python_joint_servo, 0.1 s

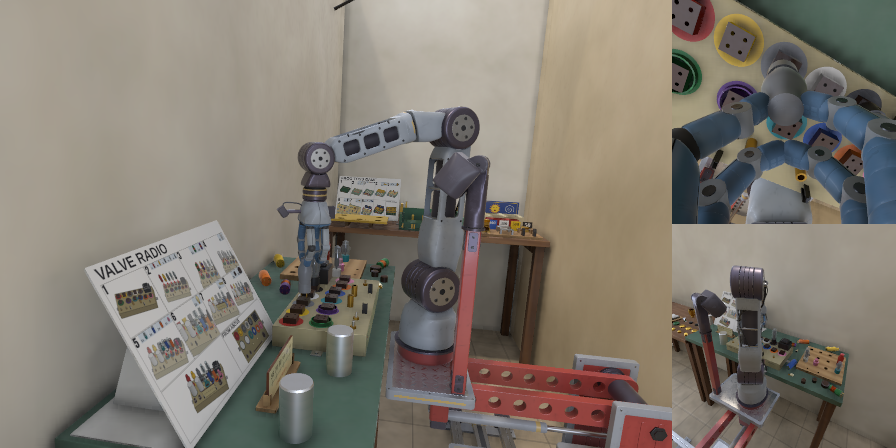R joints -28 -9 118 -1 71 88, 622 156 147, 0 -1 -100, 50 -86 1, 16, tips 19 -15 145, 18 17 146, -18 4 142, -18 -4 142. Torso joints 217. Base. Camera 406 1179 426, 15 -97 -18, -99 -16 4
arm.servo_j([-0.486, -0.158, 2.067, -0.013, 1.235, 1.535])
arm.gripper.move(0.016)
arm.move_thumb(0.019, -0.015, 0.145)
arm.move_index(0.018, 0.017, 0.146)
arm.move_middle(-0.018, 0.004, 0.142)
arm.move_ring(-0.018, -0.004, 0.142)
torso.move(0.217)
base.move(0.000, 0.000, 0.000)

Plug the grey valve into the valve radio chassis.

arm.servo_j([-0.485, -0.158, 2.066, -0.013, 1.234, 1.538])
arm.gripper.move(0.001)
arm.move_thumb(0.019, 0.023, 0.120)
arm.move_index(0.018, -0.035, 0.104)
arm.move_middle(-0.018, -0.037, 0.106)
arm.move_ring(-0.018, 0.037, 0.106)
